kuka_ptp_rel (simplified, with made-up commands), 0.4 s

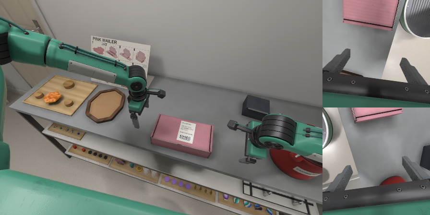R joints 69 58 -88 132 53 -82 -10, 469 -235 981, 31 -2 -95, 95 -7 31, 110. L joints 104 39 -125 111 90 -62 -26, 531 191 976, 1 0 -100, -100 8 -1, 110. Torso joints 735. Base. Head 12 49. Camera 132 16 1523, 64 14 -76, 21 -98 0

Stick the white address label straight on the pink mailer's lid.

R: PTP_REL {A1 0.03, A2 -0.12, A3 0.00, A4 -0.04, A5 0.02, A6 -0.09, A7 0.04}
L: PTP_REL {A1 0.52, A2 2.08, A3 -0.18, A4 0.42, A5 0.08, A6 -0.45, A7 -1.72}
